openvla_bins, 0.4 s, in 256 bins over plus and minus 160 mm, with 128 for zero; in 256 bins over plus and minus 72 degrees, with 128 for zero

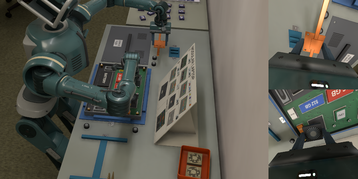R -16 31 1752, -2 77 64, 26 -61 75, 58. L 140 -255 2089, 0 77 63, -99 -7 8, 61. Base. Camera 1220, 2 -77 -64

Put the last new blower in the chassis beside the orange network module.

128 135 149 128 118 119 128 128 128 128 128 128 128 118 128 128 128
